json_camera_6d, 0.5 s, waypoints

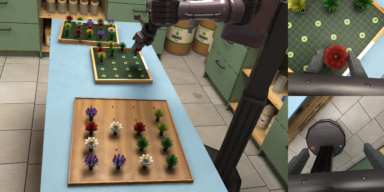R 268 -372 1594, -14 81 57, 42 -48 77, 110. L -39 -233 1470, -45 54 72, 65 -36 67, 45. Base. Camera 780, 14 -81 -57
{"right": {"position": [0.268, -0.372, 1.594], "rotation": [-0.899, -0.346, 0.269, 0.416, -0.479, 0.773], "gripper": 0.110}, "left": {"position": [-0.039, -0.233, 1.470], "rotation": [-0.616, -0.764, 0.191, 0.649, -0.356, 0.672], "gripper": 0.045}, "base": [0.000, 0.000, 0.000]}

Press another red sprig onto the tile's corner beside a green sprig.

{"right": {"position": [0.269, -0.373, 1.595], "rotation": [-0.899, -0.346, 0.269, 0.416, -0.478, 0.774], "gripper": 0.110}, "left": {"position": [-0.045, -0.329, 1.605], "rotation": [-0.642, -0.750, 0.158, 0.615, -0.381, 0.691], "gripper": 0.032}, "base": [0.000, 0.000, -0.001]}
